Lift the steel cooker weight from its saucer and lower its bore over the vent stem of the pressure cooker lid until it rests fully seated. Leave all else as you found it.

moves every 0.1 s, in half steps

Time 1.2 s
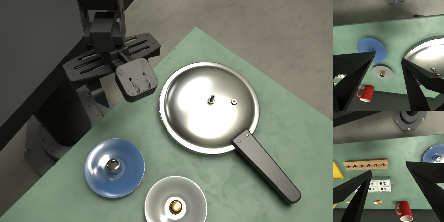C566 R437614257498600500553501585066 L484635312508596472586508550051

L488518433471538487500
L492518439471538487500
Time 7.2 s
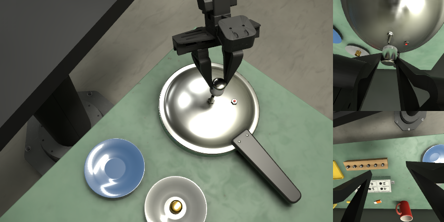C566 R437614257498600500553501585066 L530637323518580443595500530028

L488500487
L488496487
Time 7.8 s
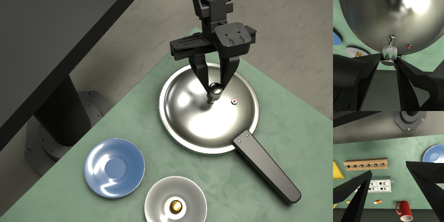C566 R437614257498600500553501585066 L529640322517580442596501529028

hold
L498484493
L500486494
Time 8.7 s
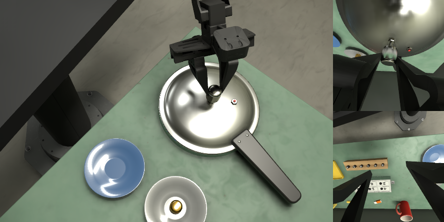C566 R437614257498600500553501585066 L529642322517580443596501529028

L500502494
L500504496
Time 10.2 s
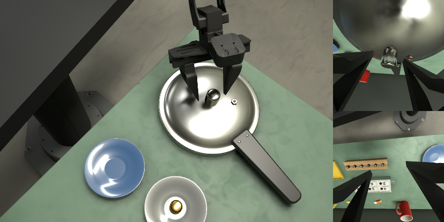C566 R437614257498600500553501585066 L528647322516580443596501529057

L503340497
L499344514487500495500
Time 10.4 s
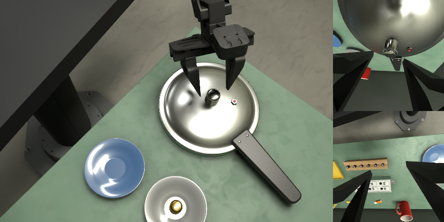C566 R437614257498600500553501585066 L528639322517580442596501529057

L495366530491500496500
L495392530
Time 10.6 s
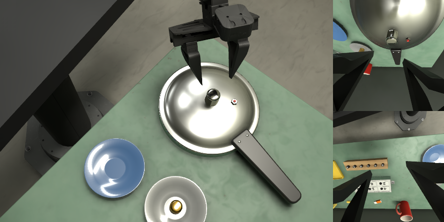C566 R437614257498600500553501585066 L528631324517579441596501529057

L495418528
L497438518
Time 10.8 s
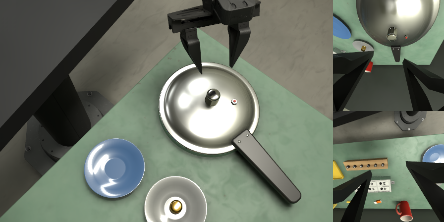C566 R437614257498600500553501585066 L527626327517579441596501529057

hold
hold
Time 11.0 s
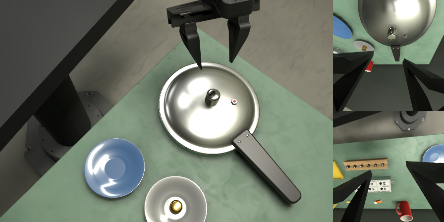C566 R437614257498600500553501585066 L527625328517579441596501529057

hold
hold
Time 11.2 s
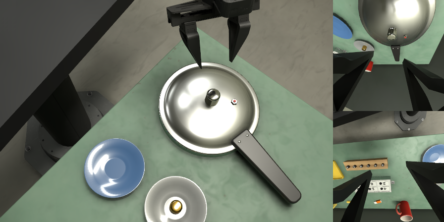C566 R437614257498600500553501585066 L527625328517579441596501529057

hold
hold
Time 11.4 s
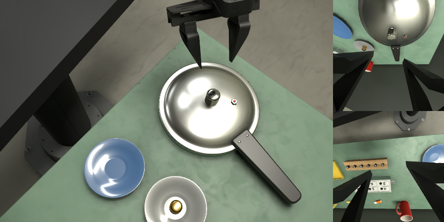C566 R437614257498600500553501585066 L527625328517579441596501529057

hold
hold
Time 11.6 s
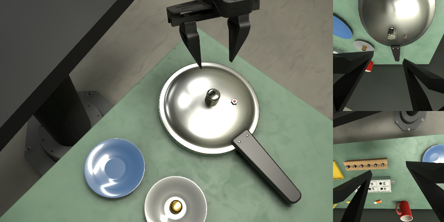C566 R437614257498600500553501585066 L527625328517579441596501529057

hold
hold
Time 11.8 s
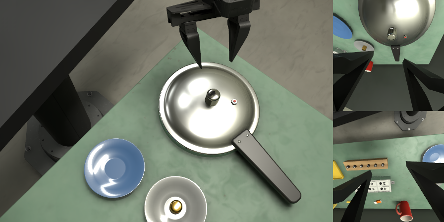C566 R437614257498600500553501585066 L527625328517579441596501529057

done
